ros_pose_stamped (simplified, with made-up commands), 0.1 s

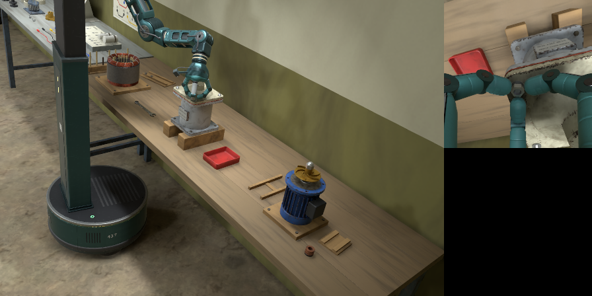R 283 -455 228, 0 0 -100, 57 82 0, 18, tips 0 -17 136, 15 9 136, -15 9 136. Base. Camera -478 -1921 986, 46 73 -51, 88 -46 13
pose: {position: {x: 0.2832, y: -0.4547, z: 0.2276}, orientation: {x: 0.296, y: 0.955, z: 0.000, w: 0.000}}
gripper: {position: 0.0180}
thumb: {thumb_x: 0.0000, thumb_y: -0.0171, thumb_z: 0.1360}
index: {index_x: 0.0149, index_y: 0.0086, index_z: 0.1364}
middle: {middle_x: -0.0152, middle_y: 0.0088, middle_z: 0.1363}
base: {forward: 0.0000, left: 0.0000, turn_left: 0.000}

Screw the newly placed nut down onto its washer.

pose: {position: {x: 0.2832, y: -0.4539, z: 0.2281}, orientation: {x: 0.298, y: 0.955, z: 0.000, w: 0.000}}
gripper: {position: 0.0164}
thumb: {thumb_x: 0.0000, thumb_y: -0.0145, thumb_z: 0.1359}
index: {index_x: 0.0129, index_y: 0.0077, index_z: 0.1363}
middle: {middle_x: -0.0134, middle_y: 0.0076, middle_z: 0.1363}
